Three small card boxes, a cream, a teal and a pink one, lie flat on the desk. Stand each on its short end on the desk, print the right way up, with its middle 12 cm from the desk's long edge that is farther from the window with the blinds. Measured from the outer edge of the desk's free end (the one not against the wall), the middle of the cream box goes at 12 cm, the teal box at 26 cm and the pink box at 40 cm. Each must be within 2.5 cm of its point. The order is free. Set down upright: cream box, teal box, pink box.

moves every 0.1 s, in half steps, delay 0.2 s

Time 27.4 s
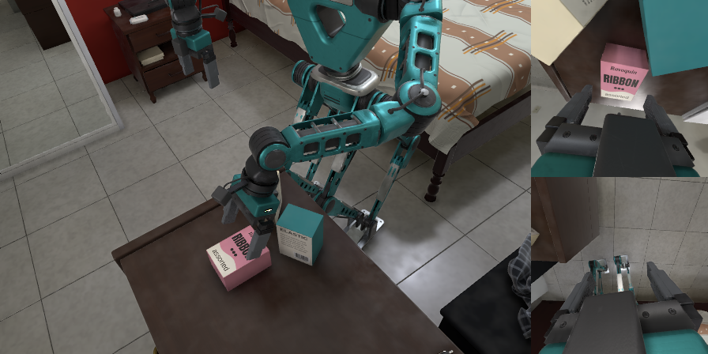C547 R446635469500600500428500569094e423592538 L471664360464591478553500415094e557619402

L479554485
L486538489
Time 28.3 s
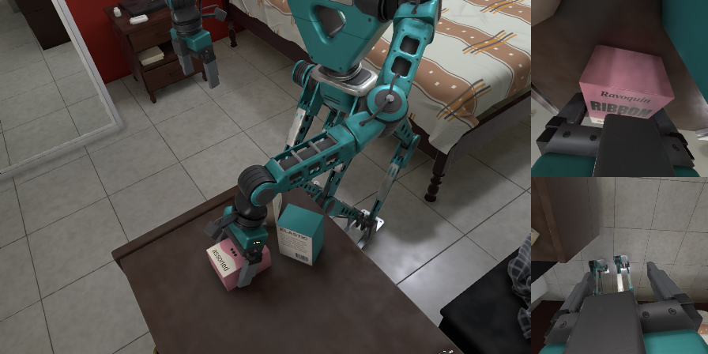C547 R446635469500600500428500569094e423592538 L465680357464591477553500415094e547623407

hold
L500500500500500500497
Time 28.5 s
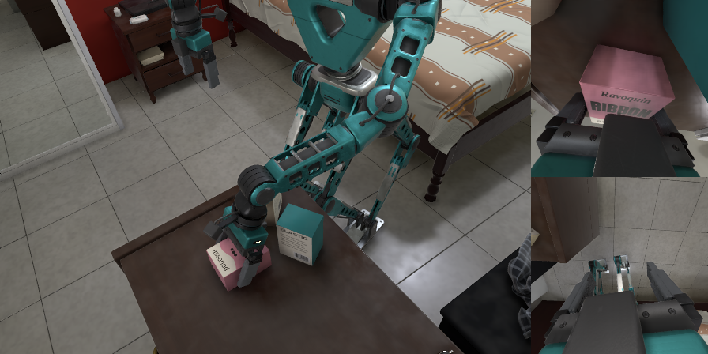C547 R446635469500600500428500569094e423592538 L465680357464591477553500415090e547623407

hold
L500500500500500500497
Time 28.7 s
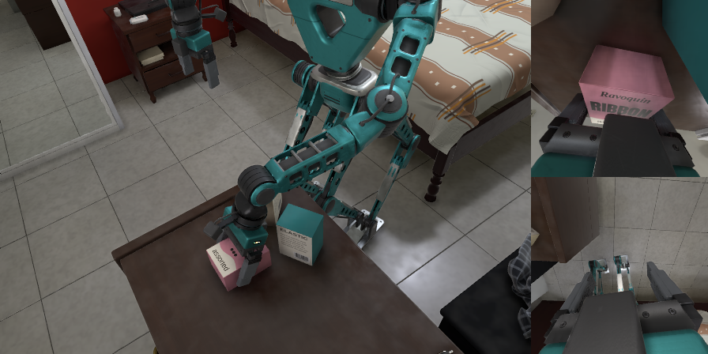C547 R446635469500600500428500569094e423592538 L465680357464591477553500415087e547623407

hold
L500500500500500500497
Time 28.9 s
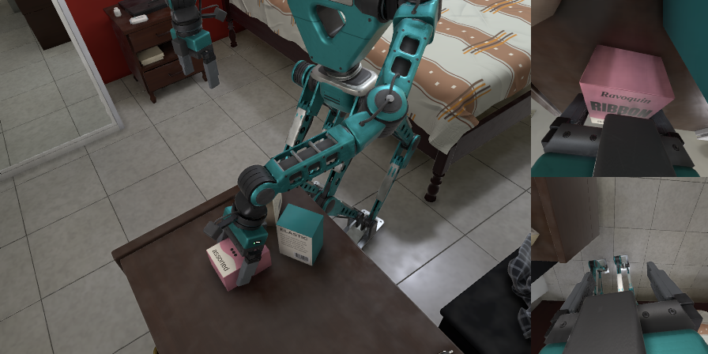C547 R446635469500600500428500569094e423592538 L465680357464591477553500415085e547623407

hold
hold
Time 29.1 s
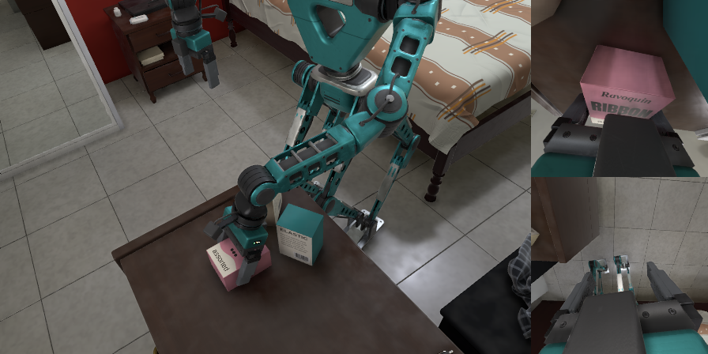C547 R446635469500600500428500569094e423592538 L465680357464591477553500415084e547623407

hold
L500494500502498501500
L501488498503496502500
L502478497509490505500
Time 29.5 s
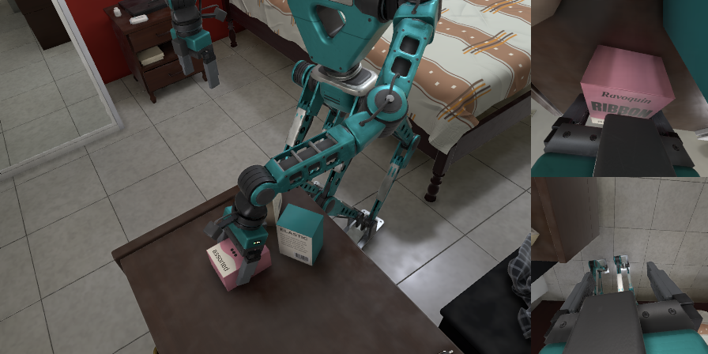C547 R446635469500600500428500569094e423592538 L465680357464591478553500415084e547623407

L503470495515484509500
L502462492519478511500
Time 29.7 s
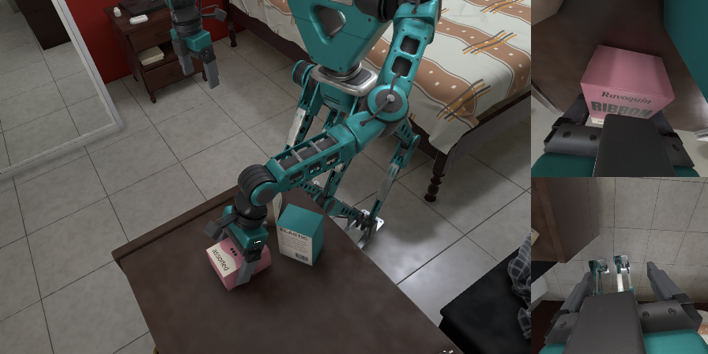C547 R446635469500600500428500569094e423592538 L465678357464591479555502417084e548622406

L502460492522474513500
L503460495521472515500
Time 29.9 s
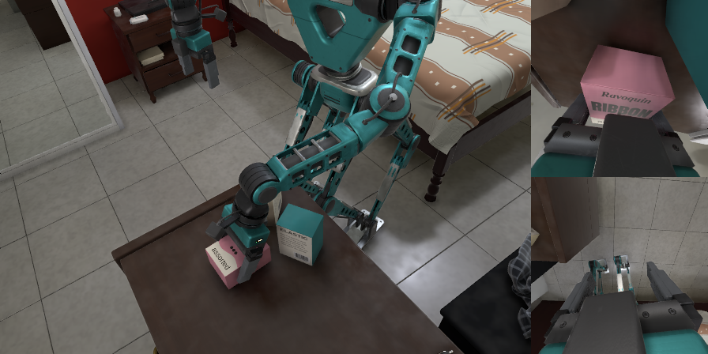C547 R446635469500600500428500569094e423592538 L465674356461590483563512423084e548621406

L506462494522472513500
L504460493524474515500
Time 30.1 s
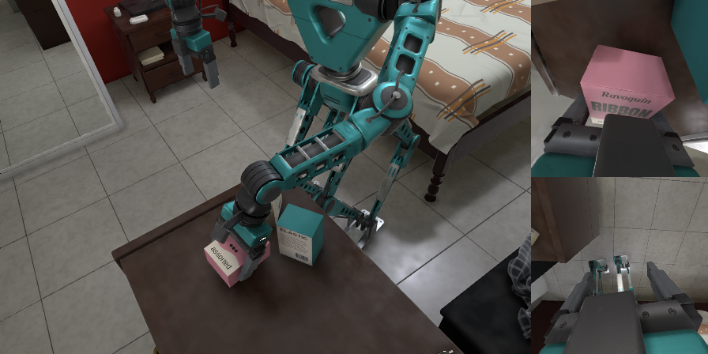C547 R445635469500600500428500569094e423592538 L465670355458590485568520429084e550620405

L504460493524474515500
L507462492522474513500
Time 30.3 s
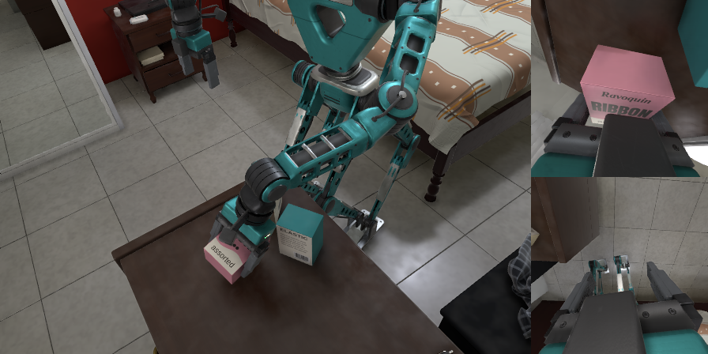C547 R446635469500600500428500569094e423592538 L466666354455588489574530439084e551618404

L508462491521474515500
L511464490521474515500
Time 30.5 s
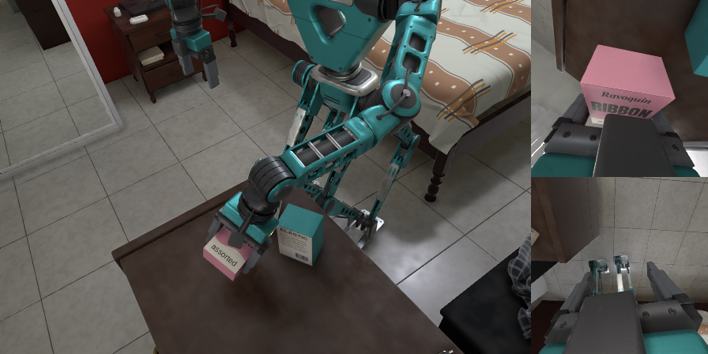C547 R446635469500600500428500569094e423592538 L467662354451587492577539450084e552617403

L516466489522472513500
L520468486524474515500
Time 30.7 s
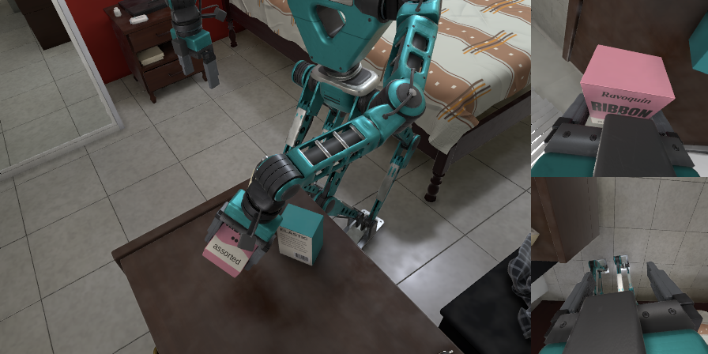C547 R446635469500600500428500569094e423592538 L468657352446584494579548462084e555617402

L524472484524474515500
L529480483522474513500
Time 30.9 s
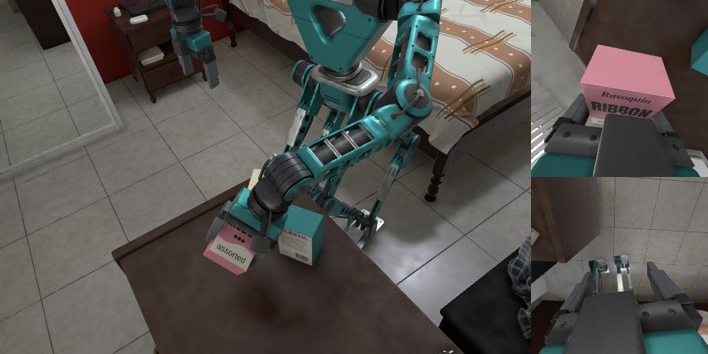C547 R446635469500600500428500569094e423592538 L469654351443582495580555475084e558617401

L532486482522474513500
L535494481522474513500
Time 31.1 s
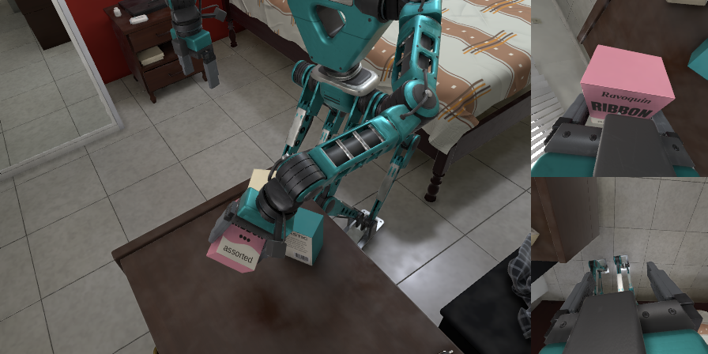C547 R446635469500600500428500569094e423592538 L472651349439579496579561489084e561618400

L536500480522472513500
L536506480523472516500
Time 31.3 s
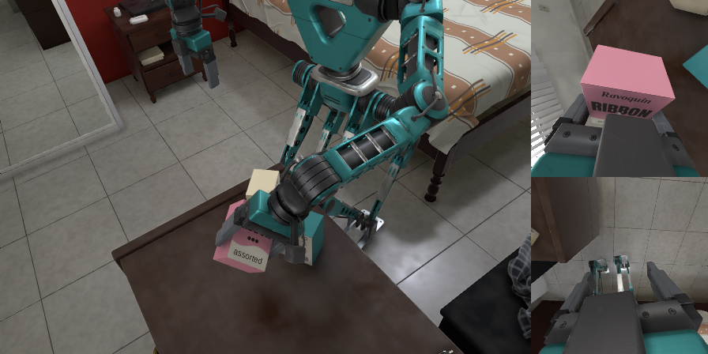C547 R446635469500600500428500569094e423592538 L476650347435576496576565502084e566619400

L535508481523474516500
L535512484522474513500
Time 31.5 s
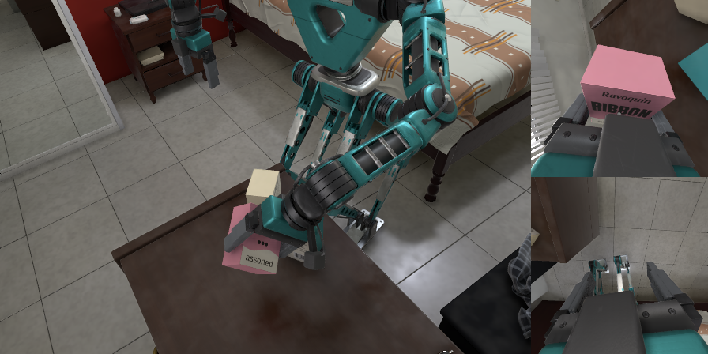C547 R446635469500600500428500569094e423592538 L480650345431572495571569516084e570621399

L535514484522474513500
L534514483522474513500
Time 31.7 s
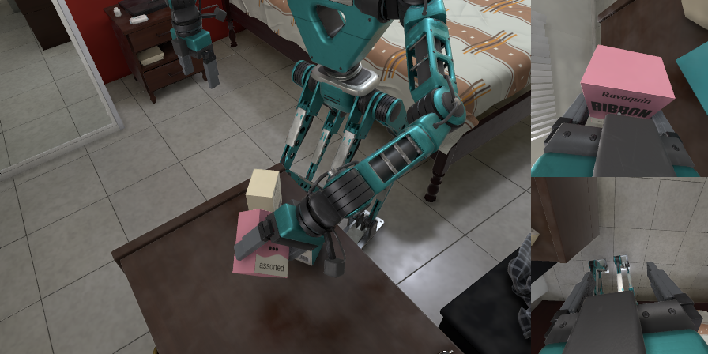C547 R446635469500600500428500569094e423592538 L484651343427569495564571529084e575623400

L534516483522474513500
L534516486521474515500
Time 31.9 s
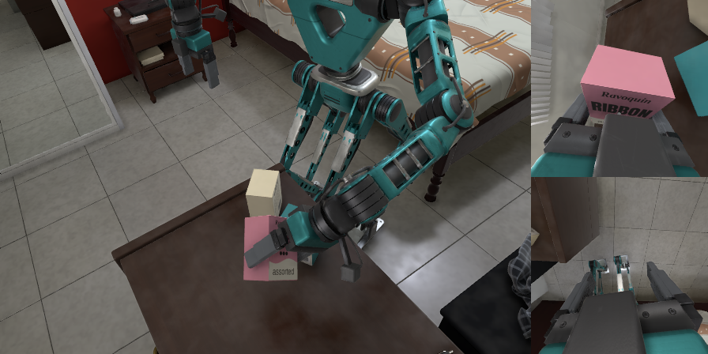C547 R446635469500600500428500569094e423592538 L488653341425565493557571542084e579625400

L536516487523472516500
L536514487524474515500
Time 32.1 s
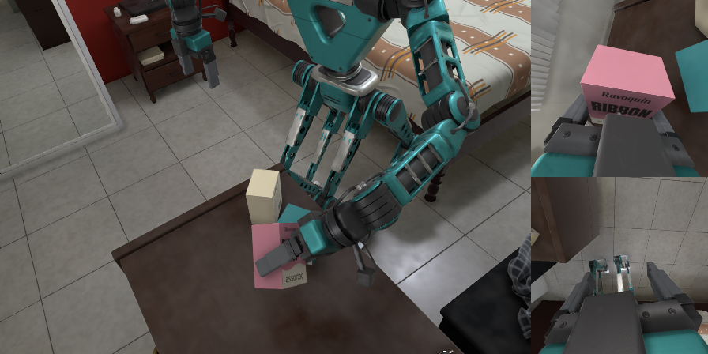C547 R446635469500600500428500569094e423592538 L492655339422562490548569553084e583628401

L536514487522474513500
L535512489522474513500
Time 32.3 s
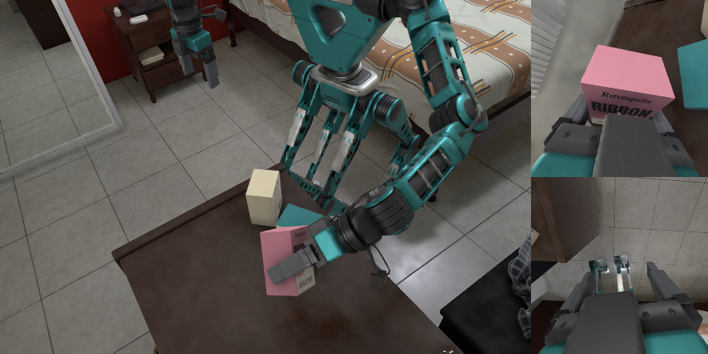C547 R446635469500600500428500569094e423592538 L496656338419558487538567564084e587630402

L536512494524474515500
L535512500522472513500
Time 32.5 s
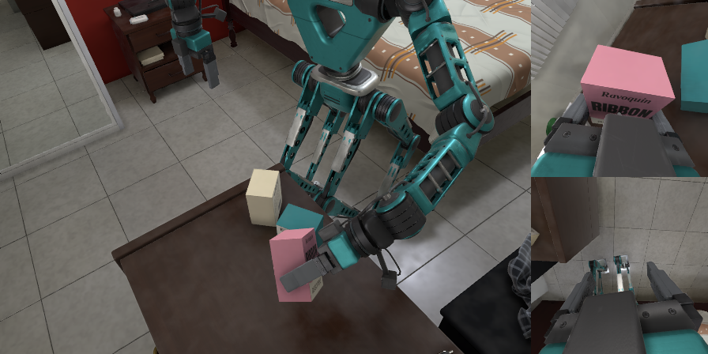C547 R445635469500600500428500569094e423592538 L500658336418555484527562573084e591631404

L535516505522474513500
L534520502521474515500
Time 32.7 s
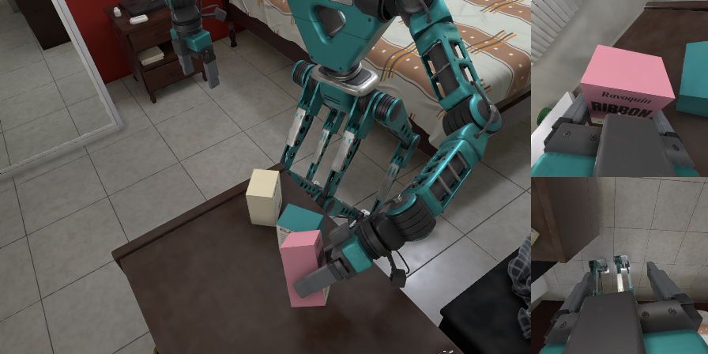C547 R446635469500600500428500569094e423592538 L504659336417552480516556581084e596632405

L532524498521474515500
L528524496524474515500
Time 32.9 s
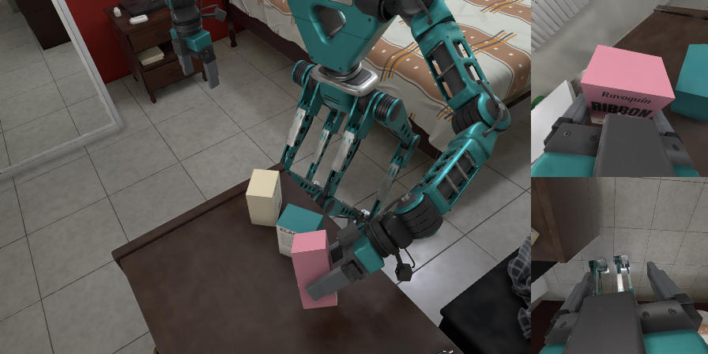C547 R446635469500600500428500569094e423592538 L508661336416549476504550587084e601633407

L525524494524474515500
L522522495522474513500
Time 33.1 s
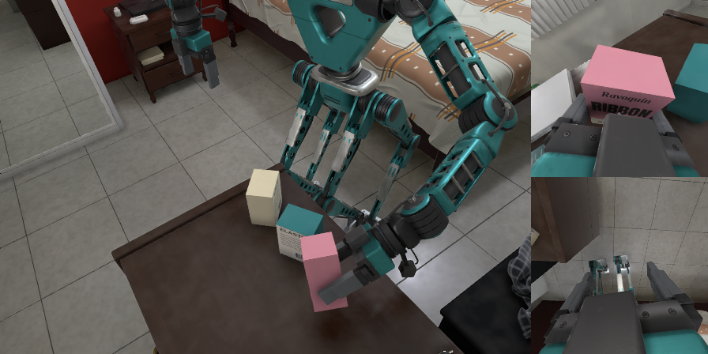C547 R446635469500600500428500569094e423592538 L511664336416547471492542590084e604634409

L519520495522472513500
L516518496522472513500
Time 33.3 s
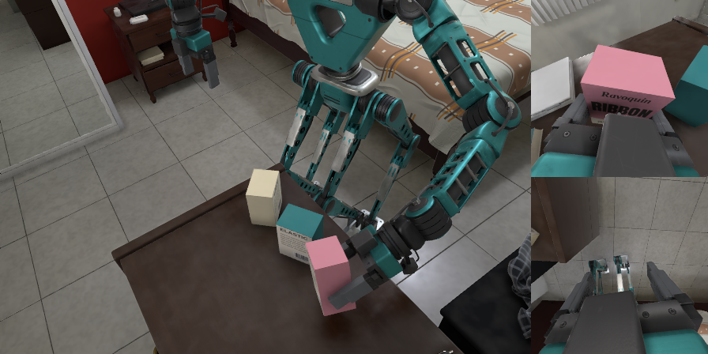C547 R446635469500600500428500569094e423592538 L514667335417545467480533593084e607635410

L514514497522474513500
L513510498522474513500
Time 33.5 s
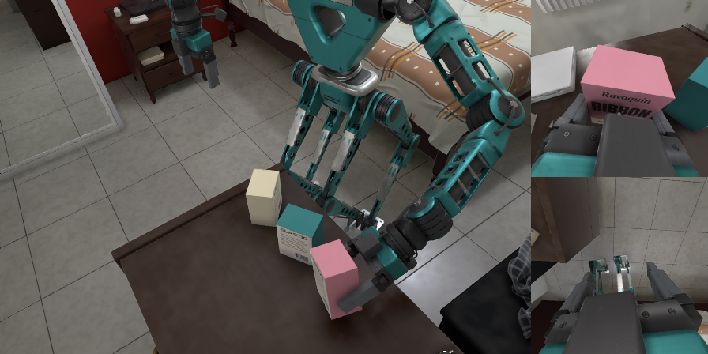C547 R446635469500600500428500569094e423592538 L516669335419544461469523592084e609635411

L509508501519476514500
L504506500516482512500
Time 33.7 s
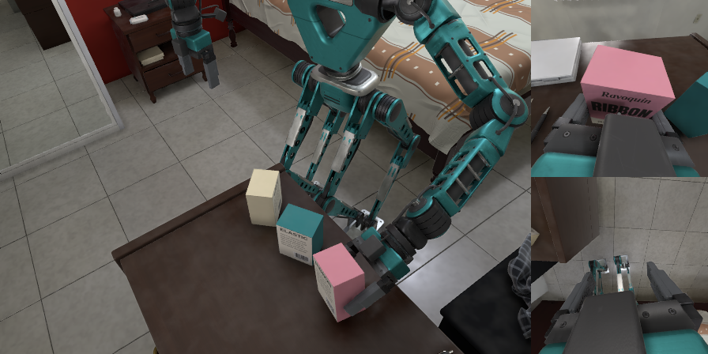C547 R446635469500600500428500569094e423592538 L518670334421543457458513590084e611633411

L502504501512488507500
L503500499505494503500
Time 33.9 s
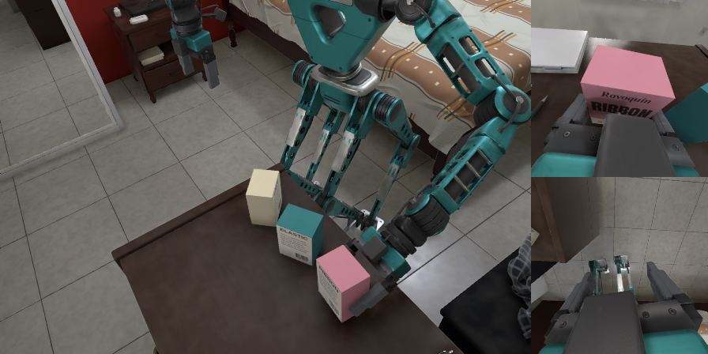C547 R446635469500600500428500569094e423592538 L518671334422542453450504587084e612632411

hold
hold
